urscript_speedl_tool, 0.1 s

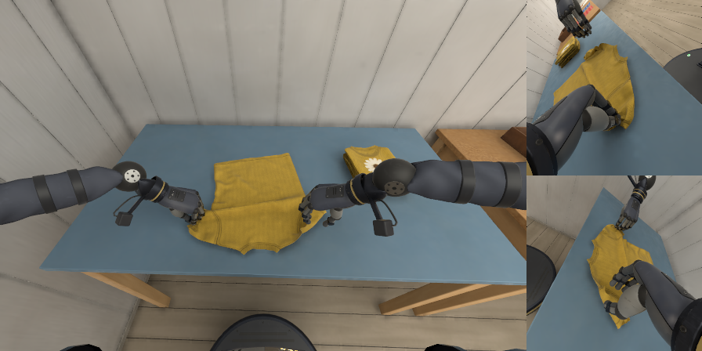R 146 477 264, 0 100 0, -96 0 28, 30, tips 15 24 125, 21 70 125, 4 70 125, -12 70 122, -28 72 109. L -216 546 300, 0 100 0, -100 0 -3, 0, tips 12 -41 126, 17 -49 125, 3 -51 126, -13 -47 122, -28 -49 109. Base. Head 0 48. Camera 573, 0 74 67, 100 0 0

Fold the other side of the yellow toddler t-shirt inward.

speedl(in_tool([-0.082, -0.065, -0.026, 0.00, 0.01, -0.22]), a=5) # right
rq_move(175) # right
set_thumb([0.000, 0.000, 0.000]) # right
set_index([0.000, 0.000, 0.000]) # right
set_middle([0.000, 0.000, 0.000]) # right
set_ring([0.000, 0.000, 0.000]) # right
set_little([0.000, 0.000, 0.000]) # right
speedl(in_tool([0.014, -0.004, 0.003, 0.00, 0.00, 0.00]), a=5) # left
rq_move(255) # left
set_thumb([0.000, 0.000, 0.000]) # left
set_index([0.000, 0.000, 0.000]) # left
set_middle([0.000, 0.000, 0.000]) # left
set_ring([0.000, 0.000, 0.000]) # left
set_little([0.000, 0.000, 0.000]) # left
set_base([0.000, 0.000, 0.00])
set_head([0.00, 0.00])
